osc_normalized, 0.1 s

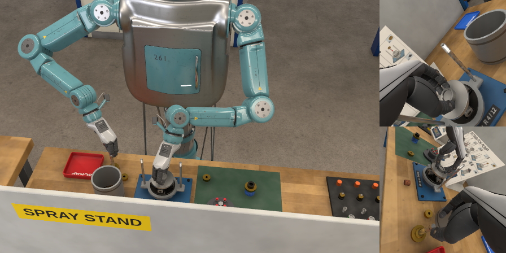R 347 -198 107, 1 0 -100, 70 71 1, 14, tips 15 27 125, 15 68 125, 6 43 74. L 431 5 102, 0 -1 -100, -97 25 0, 23, tips 15 -27 124, 25 -66 126, 6 -65 125. Base. Camera 1252 190 1190, -70 -8 -71, -12 99 1

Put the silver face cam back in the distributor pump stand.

[0.000, 0.000, 0.000, 0.000, 0.000, 0.000, 0.71, 0.000, 0.000, 0.000, 0.000, 0.000, 0.000, 0.000, 0.000, 0.000, 0.000, 0.001, -0.012, 0.000, 0.000, 0.000, 0.81, 0.000, 0.000, 0.000, 0.000, 0.000, 0.000, 0.000, 0.000, 0.000, 0.000, 0.000, 0.000]
